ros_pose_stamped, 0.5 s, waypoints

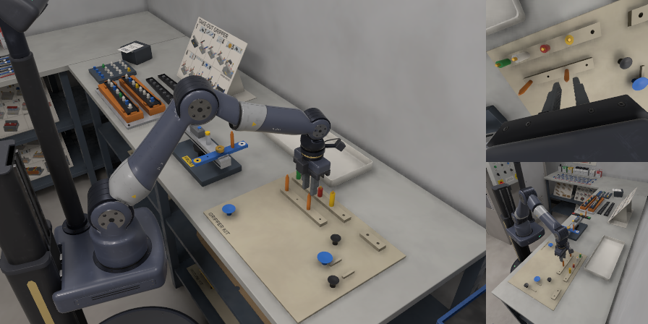R 625 -17 105, 0 0 -100, 25 -97 0, 26. Camera 144 -961 972, 23 77 -59, 95 -30 -3
pose: {position: {x: 0.6250, y: -0.0169, z: 0.1052}, orientation: {x: -0.992, y: -0.126, z: 0.000, w: 0.002}}
gripper: {position: 0.0256}

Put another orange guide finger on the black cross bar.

pose: {position: {x: 0.6270, y: -0.0162, z: 0.0584}, orientation: {x: -0.992, y: -0.130, z: -0.003, w: 0.001}}
